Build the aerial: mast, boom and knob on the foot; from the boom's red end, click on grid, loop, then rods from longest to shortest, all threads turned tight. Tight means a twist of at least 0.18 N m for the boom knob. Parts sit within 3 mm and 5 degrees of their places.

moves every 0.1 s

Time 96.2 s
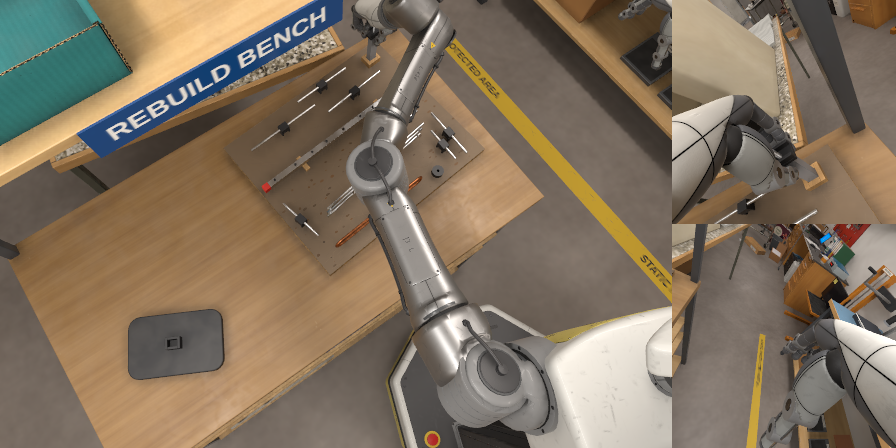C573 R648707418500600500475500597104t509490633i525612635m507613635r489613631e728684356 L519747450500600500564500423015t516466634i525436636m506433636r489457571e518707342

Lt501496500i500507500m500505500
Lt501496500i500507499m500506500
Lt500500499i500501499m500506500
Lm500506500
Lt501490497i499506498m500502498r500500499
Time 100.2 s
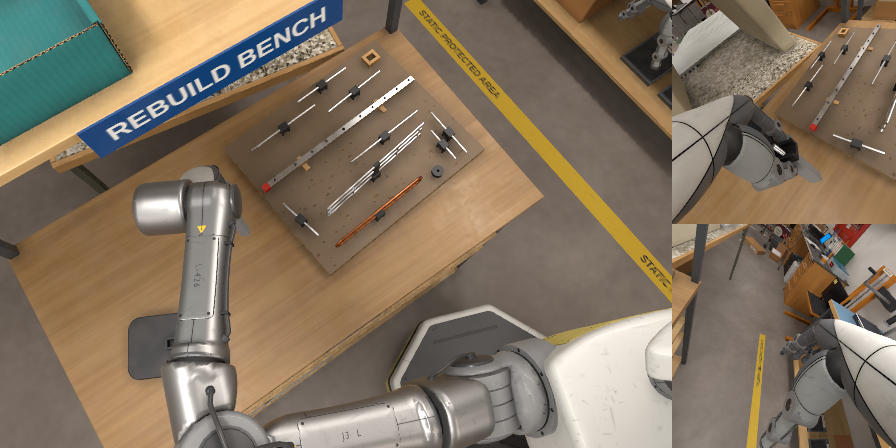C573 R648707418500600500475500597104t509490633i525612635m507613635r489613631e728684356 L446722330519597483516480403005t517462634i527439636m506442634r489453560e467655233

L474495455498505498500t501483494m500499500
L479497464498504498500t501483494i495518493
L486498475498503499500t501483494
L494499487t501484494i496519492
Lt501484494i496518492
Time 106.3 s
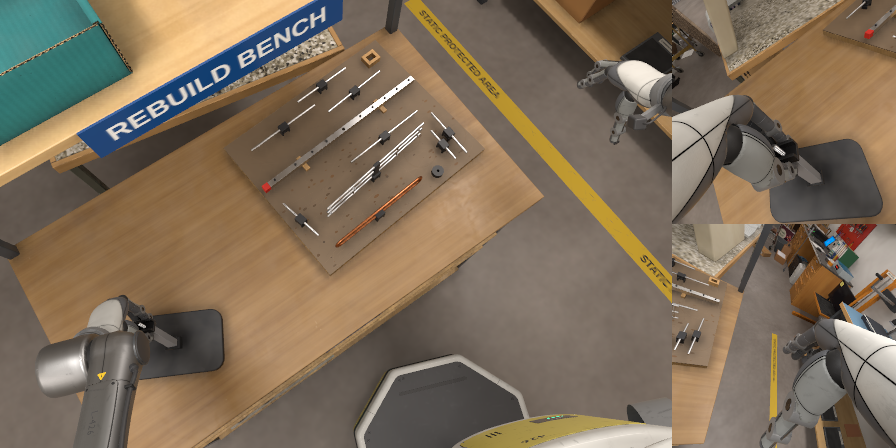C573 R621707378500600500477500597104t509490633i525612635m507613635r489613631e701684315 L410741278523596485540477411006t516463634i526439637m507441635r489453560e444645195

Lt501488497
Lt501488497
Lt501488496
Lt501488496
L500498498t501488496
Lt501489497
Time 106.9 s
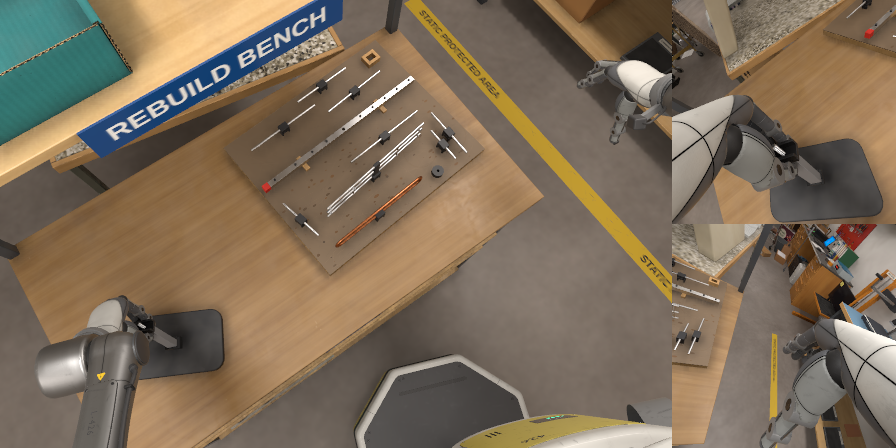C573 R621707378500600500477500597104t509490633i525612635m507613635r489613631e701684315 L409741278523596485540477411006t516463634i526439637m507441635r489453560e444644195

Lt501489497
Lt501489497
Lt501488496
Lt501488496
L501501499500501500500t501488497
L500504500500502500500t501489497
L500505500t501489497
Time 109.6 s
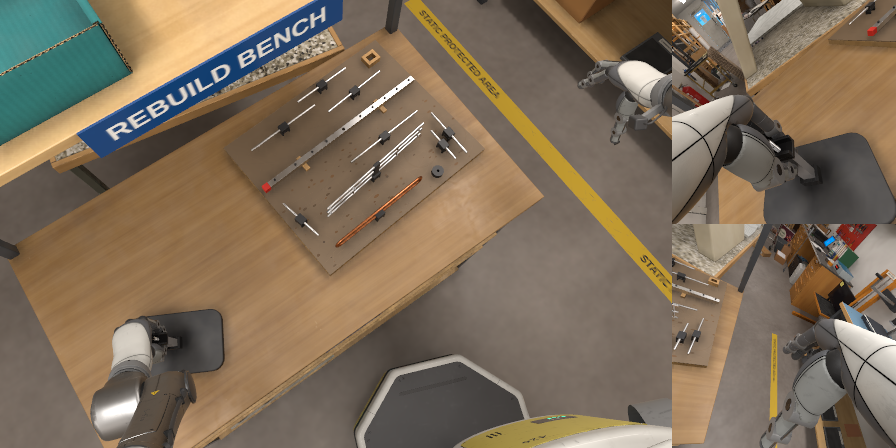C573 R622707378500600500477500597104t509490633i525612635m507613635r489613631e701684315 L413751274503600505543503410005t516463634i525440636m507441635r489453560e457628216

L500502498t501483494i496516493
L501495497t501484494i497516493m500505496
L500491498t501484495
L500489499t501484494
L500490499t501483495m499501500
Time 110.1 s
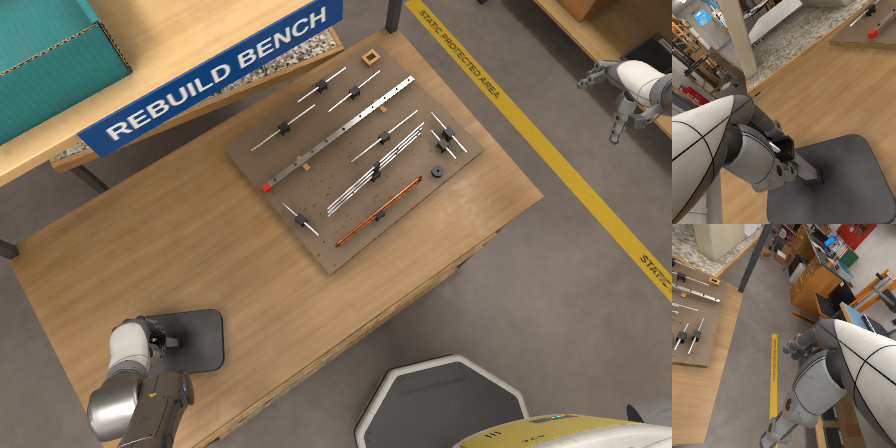C573 R621707378500600500477500597104t509490633i525612635m507613635r489613631e701684315 L413748274503600505543503410005t516464634i525441636m507444632r489453560e458627214

Lt501482494
Lt501482494
Lt501482494
Lt501482494
Lt501482495
L501498499t501480493i497517493
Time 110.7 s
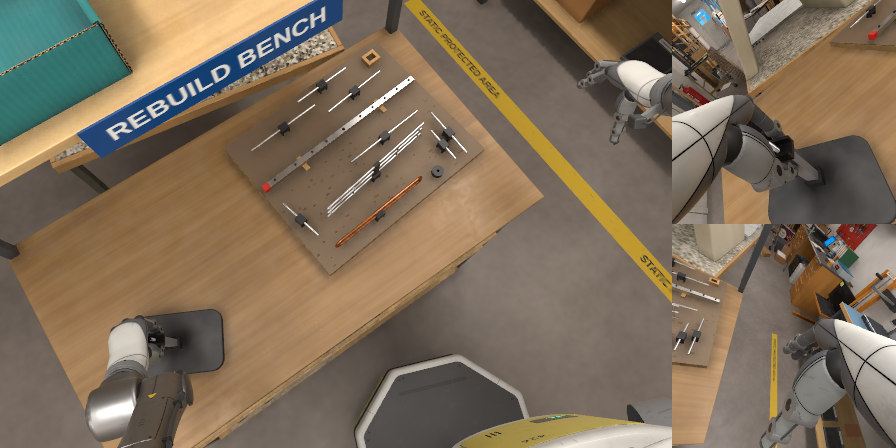C573 R621707378500600500477500597104t509490633i525612635m507613635r489613631e701684315 L413747274503600505543503410005t516463635i526441636m506444633r489453560e458627213

L501496499t501478492i496518492m500502499
L501494499t502476492i495520492m500504499
Lt501477492m500506497
Lt501477492i496521491
Lt501477492m500504498
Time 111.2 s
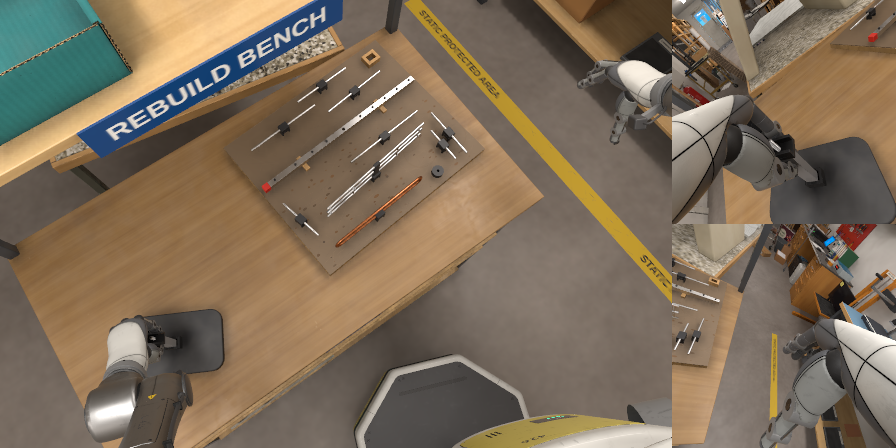C573 R621707378500600500477500597104t509490633i525612635m507613635r489613631e701684315 L413746274503600505543503410002t516462635i525440637m506447632r489453560e459626212

Lt501477492m500502499
Lt501477492
Lt501477492
L500499499t501477492
L499497500500501498500t500478492m501500500
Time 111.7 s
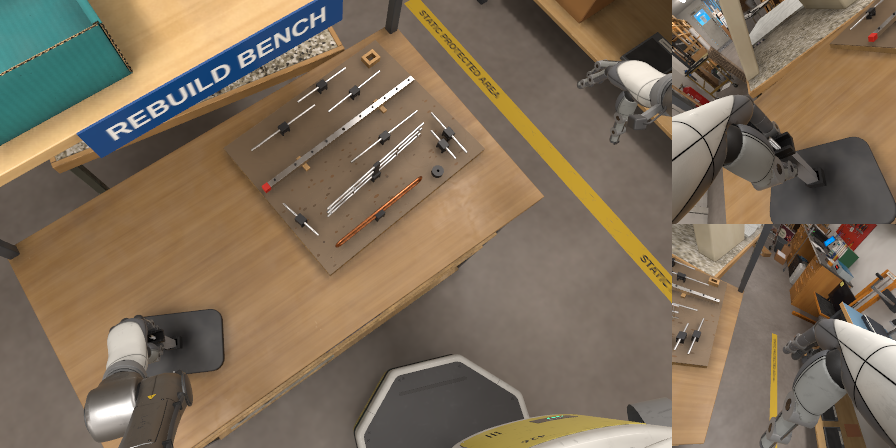C573 R621707378500600500477500597104t509490633i525612635m507613635r489613631e701684315 L413746274503600505543503410002t516462635i522439637m506448632r489453560e458626212

L497495502499502496500t500478492
L494492503498503494500t500478492
L493491504497504493500t500478492
L494493505498504493500t499478492
L496495505498503494500t499478492
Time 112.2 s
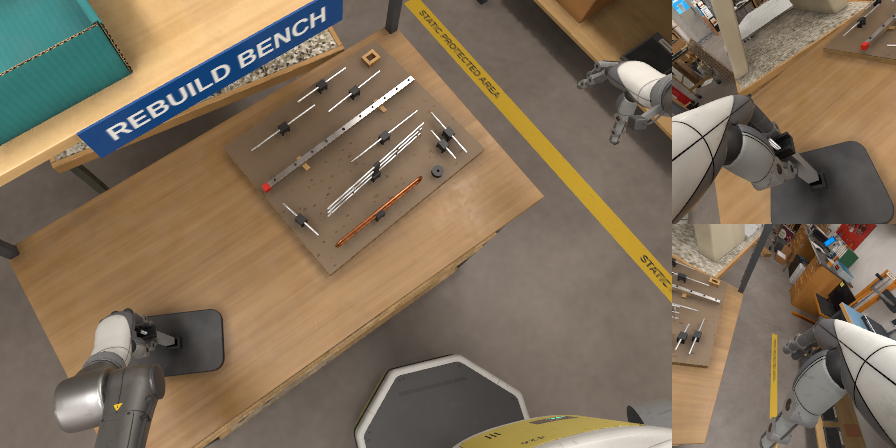C573 R621707377500600500476500597104t509490633i525612635m507613635r489613631e701684315 L411743276515599501537495407002t516462635i522439637m506448632r489453560e448640190

L499496504498502496500t498482494i500519493m500498501
Lt498485495i501517494m500496502
Lt498485495i499518493
Lt498485495i497516494m500499500
Lt498485495m500501499
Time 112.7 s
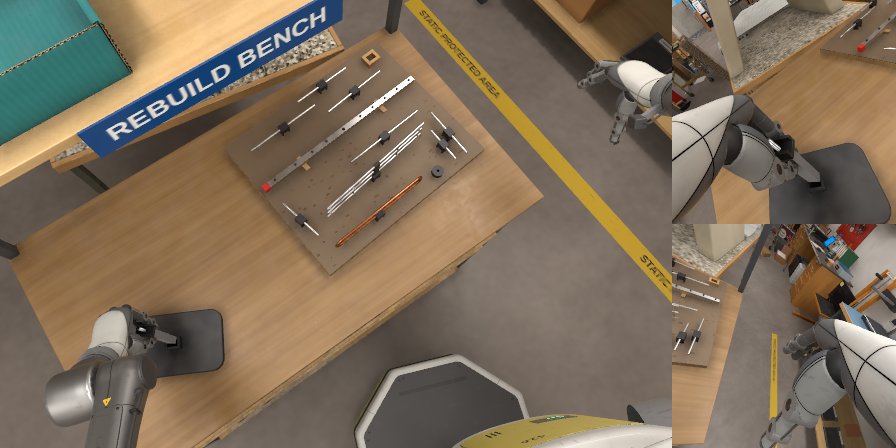C573 R621707378500600500477500597104t509490633i525612635m507613635r489613631e701684315 L411742277517599499536493407004t516462635i527440637m506445633r489453560e446643189

L501499498497499501500t498484495m500502499
L502499498493496502500t498484494
L502501498493496502500t498483494i495516493
L501501500t498483494
L500502500t498482494i494516493
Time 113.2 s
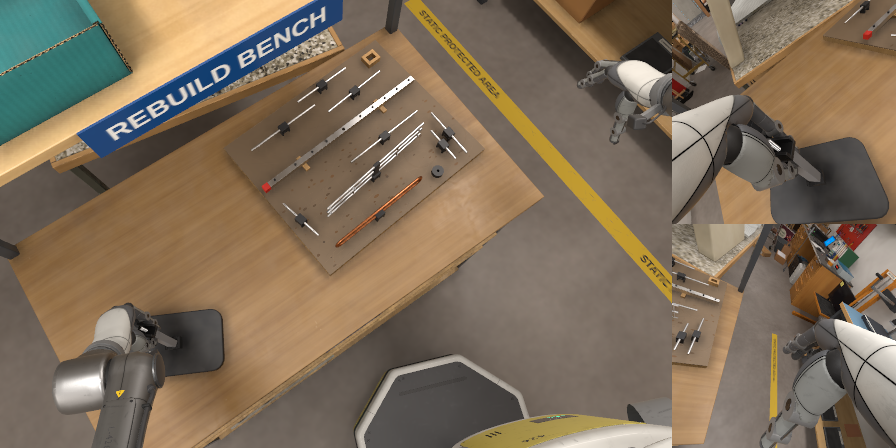C573 R621707378500600500477500597104t509490633i525612635m507613635r489613631e701684315 L411743276515598492540486409003t516463635i529441636m506446633r489453560e447641192

L499503499500500500500t499481493
L498502500t499481493
L497501502t499481493i495518492
L499500500502500502500t499481493
L502500496504500505500t499481493i496519492
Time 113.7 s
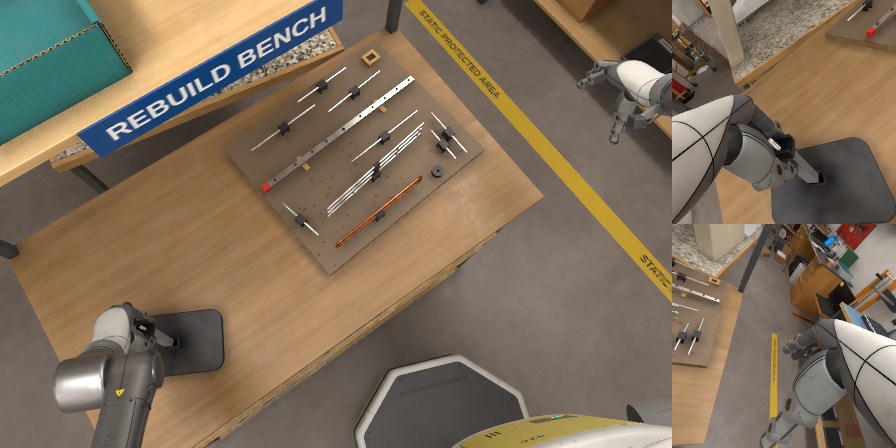C573 R621707378500600500477500597104t509490633i525612635m507613635r489613631e701684315 L409745277514599493540488409003t516462634i526440637m506446633r489453560e446642193

L506499493506500507500t499481493
L509498491507500506500t499481493
L512500491508500506500t499479493m500503499e532460561
L515504491511501509500t499479493i492518492e531470569
L512505490511500511500t500479493i491519492e519486546
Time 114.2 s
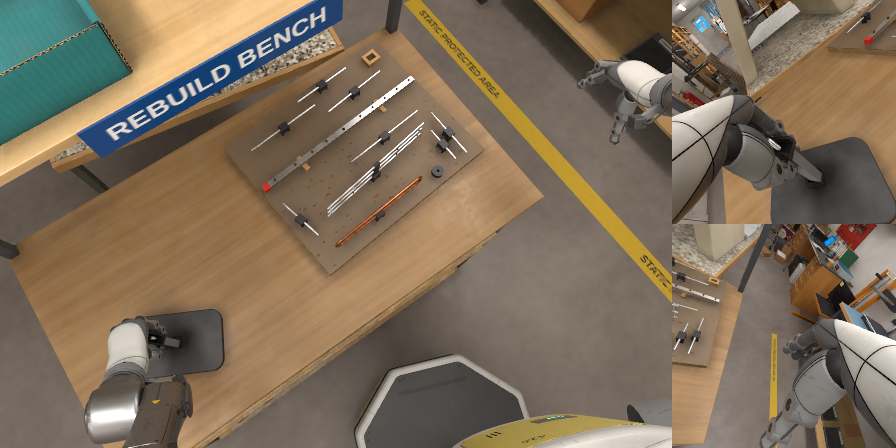C573 R621707378500600500477500597104t509490633i525612635m507613635r489613631e701684315 L414746273500600508540508409001t517461634i530441636m507447633r489453560e460625215

L506503492506500508500t500479492e507496519
L502501495t500479492i493521491m500501499e500500503
L500501498500500500500t500479492i499522490m500498500e499501501
Lt499480492m500497501e498502501
Lt499480493i500523491
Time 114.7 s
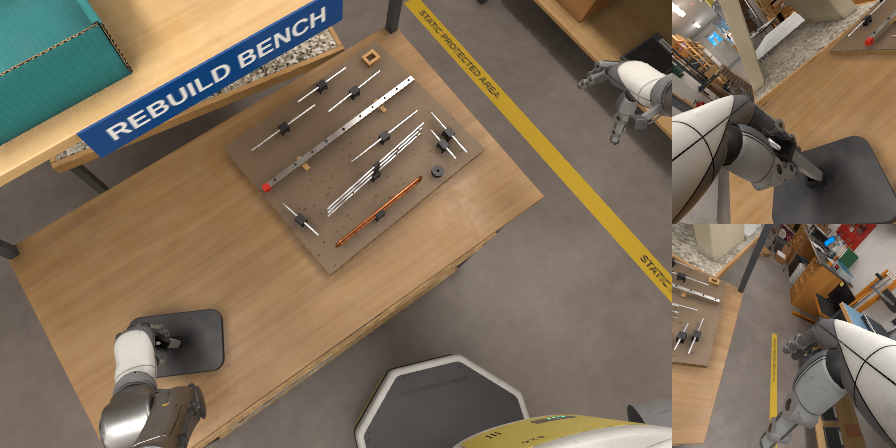C573 R621707378500600500477500597104t509490633i525612635m507613635r489613631e701684315 L415746272495599512540513409000t517461634i532442636m506446632r489453560e462624219

Lt499480493i490519492m500501500
L500502498500499499500t499481493m500504497
L500507499500498499500t500481493i490520491
L500512499499498499500t500480493i495522491m500502499e493508506
L500515499t500480493m500499501e491510503
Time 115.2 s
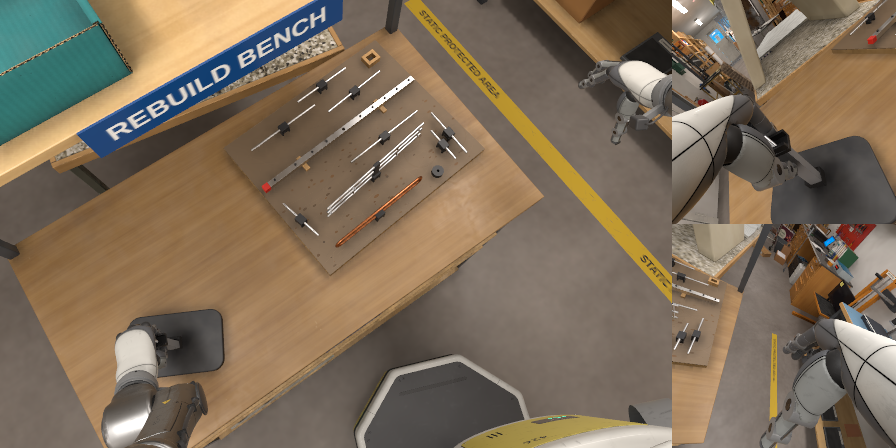C573 R622707378500600500477500597104t509490633i525612635m507613635r489613631e701684315 L415747272495599512542513410001t517462634i518438637m506451629r489453560e461625220

L499518499499499499500t503475490i504518493m500499501e489512501
L499522498t503475490e487514503
L499520499t502476491i502519493e488512503
Lt502480492i496521492e492507502
L500503498t502480493i494522492
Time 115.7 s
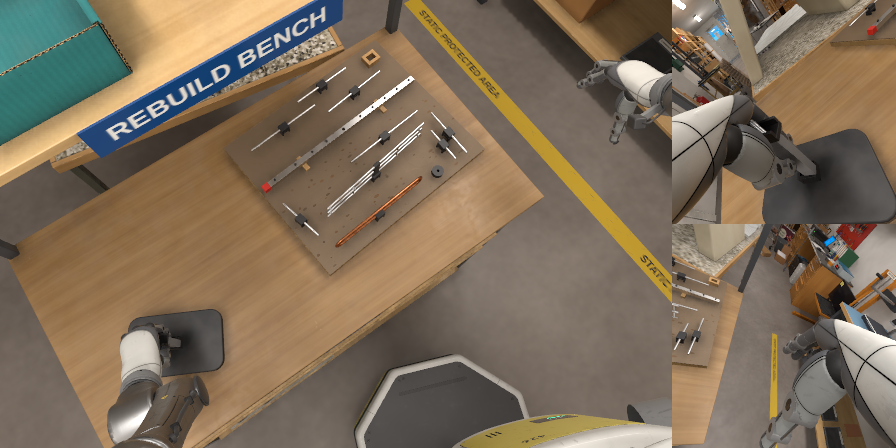C573 R621707378500600500476500597104t509490633i525612635m507613635r489613631e701684315 L415753272496599511542512410000t517458633i527437637m506449631r489453560e457628220

L500496498t503481492i494522491
L500491499e503497492
L500488500
L501490499
L501493499
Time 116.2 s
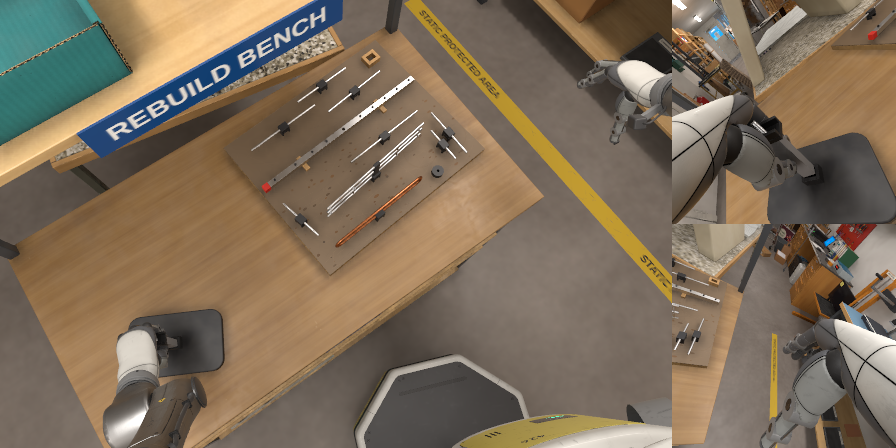C573 R621707378500600500477500597104t509490633i525612635m507613635r489613631e701684315 L415749272496599511542512410000t517459633i523436637m506449630r489453560e459626216

hold
hold
Lt505479492
hold
Lt506475490i498524490m500502499
L500496499t506474489i498525490m500503498
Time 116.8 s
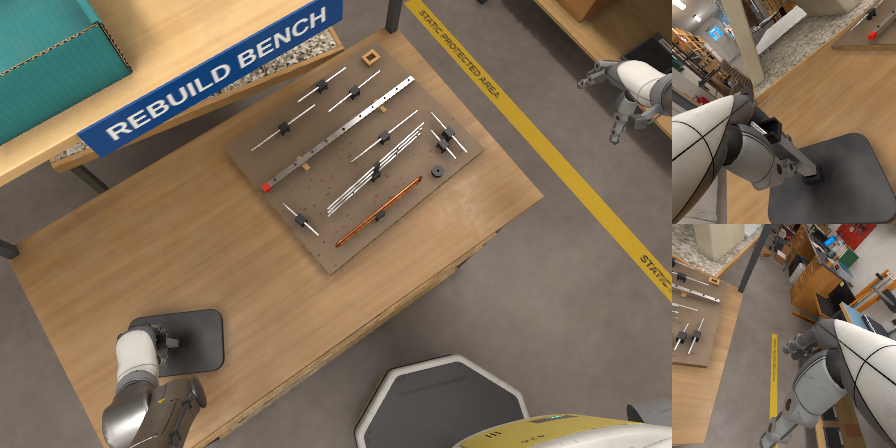C573 R621707378500600500477500597104t509490633i525612635m507613635r489613631e701684315 L415749272496599511542511410000t517458633i529438637m506450630r489453560e459626216

L500495500t507474489i495526489
L501496500t507475489
Lt507474489i501526490
Lt507474489
Lt507475489i496527489
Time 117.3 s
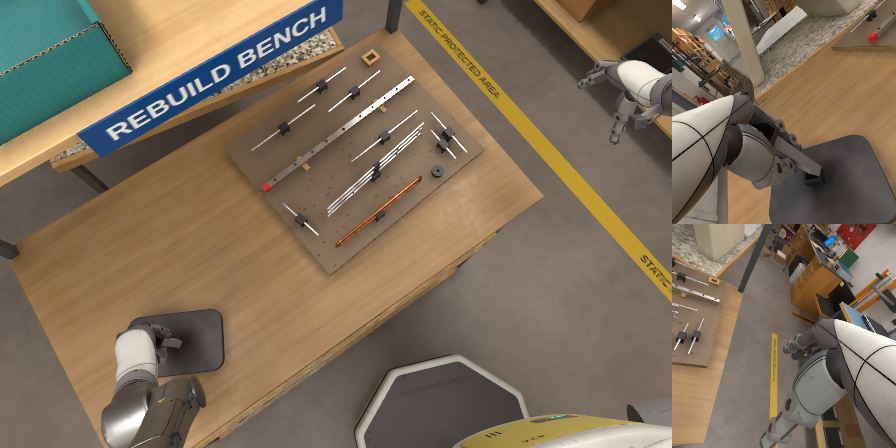C573 R621707378500600500477500597104t509490633i525612635m507613635r489613631e701684315 L415748272496599511542511410000t517458633i533440637m506451630r489453560e460625216

Lt508475488i487527487
Lt509475488
L500498499t509475489i494527488e497502496
Lt510474489e494504487
Lt510474489i494527488e492506481
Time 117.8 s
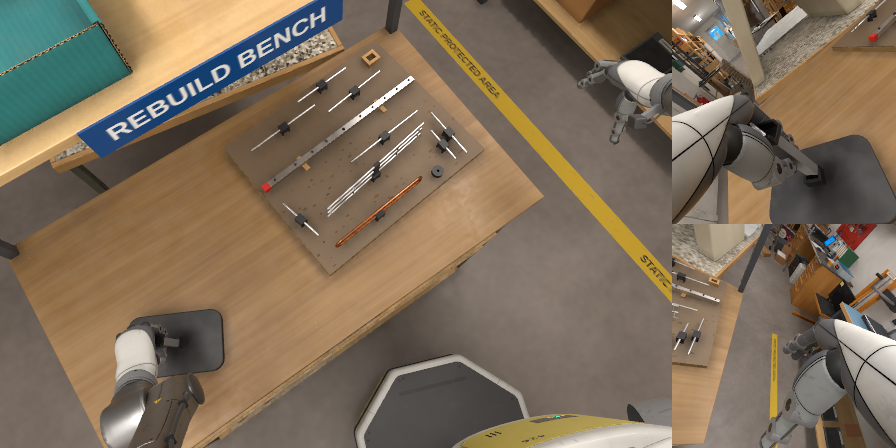C573 R621707378500600500476500597104t509490633i525612635m507613635r489613631e701684315 L415747272496599511543512410000t517458633i529438637m506451630r489453560e459626213

Lt511474488i491528486e493507481
Lt511474488e494507485
L501499499t512474488i493528487
Lt512474488
Lt513474488
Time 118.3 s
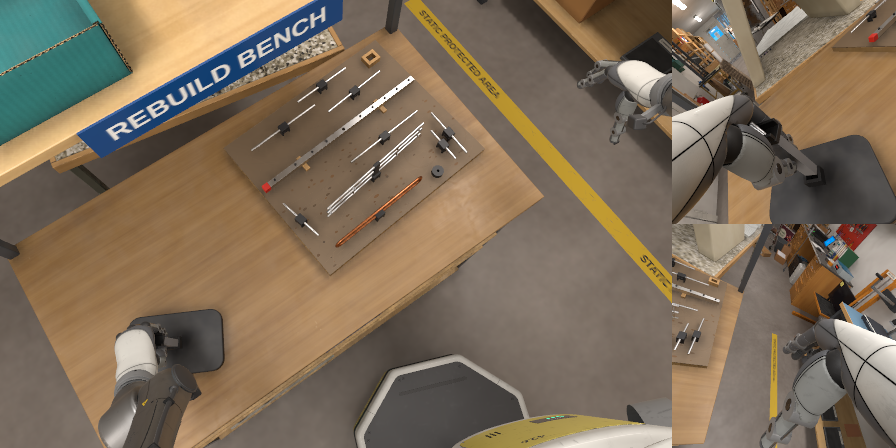C573 R621707378500600500477500597104t509490633i525612635m507613635r489613631e701684315 L415747272496599511542512410000t517458633i527437637m506451629r489453560e456628206

Lt513474488
Lt513474488
Lt514474488
L499500500497499498500t514474488
L497501502494497495500t514474488
L496502505493496494500t514474488
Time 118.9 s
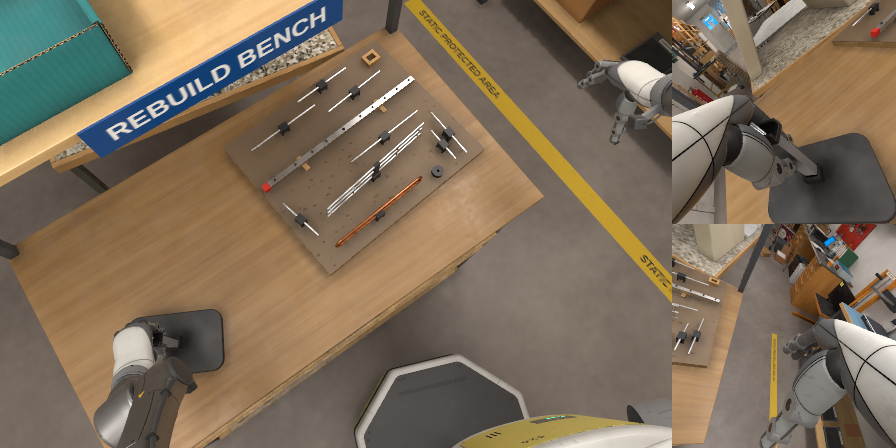C573 R621707378500600500477500597104t509490633i525612635m507613635r489613631e701684315 L414748273500600505545505411000t517458633i527437637m506451629r489453560e457628209

L495502505492496494500t514474488
L495502504491496494500t514474488
L494502503491496494500t514474488
L495502503492496494500t514474488e498504516
L495502503493496494500t514474488e496506509
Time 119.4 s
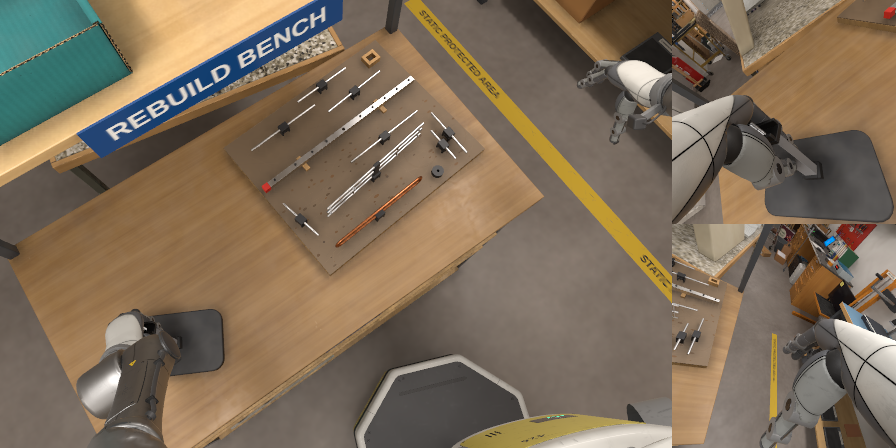C573 R621707378500600500476500597104t509490633i525612635m507613635r489613631e701684315 L411750274512599490551485415000t517458633i527437637m506451629r489453560e457629219

Lt514474488e496505505
L499499500t514474488
Lt514474488
Lt514474488
Lt514474488
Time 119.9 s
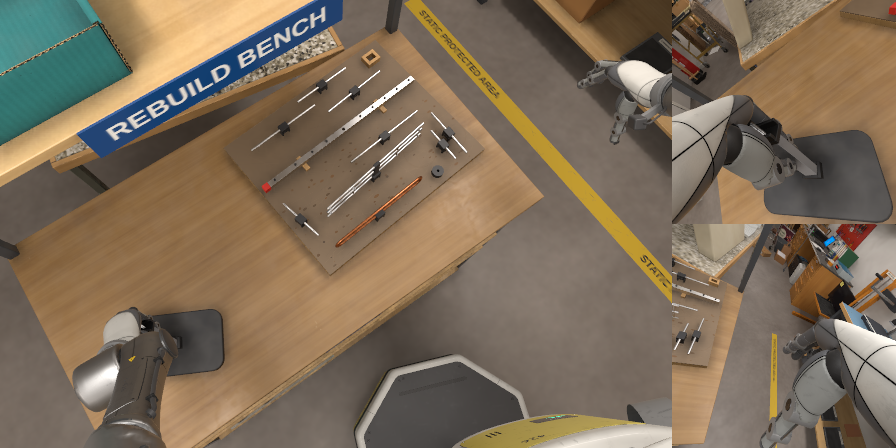C573 R621707378500600500477500597104t509490633i525612635m507613635r489613631e701684315 L411750275514598489552483416000t517458633i527437637m506451629r489453560e456630220

Lt514474488e499501499
Lt514474487e497502496
Lt514474487e497502494
Lt514474488e497503494
Lt514474488e496503494
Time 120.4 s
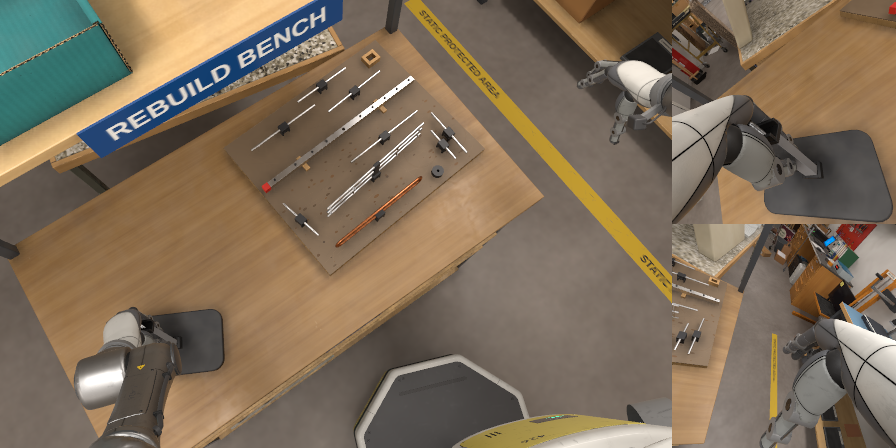C573 R621707378500600500477500597104t509490633i525612635m507613635r489613631e701684315 L411750275514598488552483416000t517458633i527437637m506451629r489453560e455630217

Lt514474488e496503493
Lt514474488e495504492
Lt514474488e494506489
Lt514474488e492508485
Lt514474488e489512478
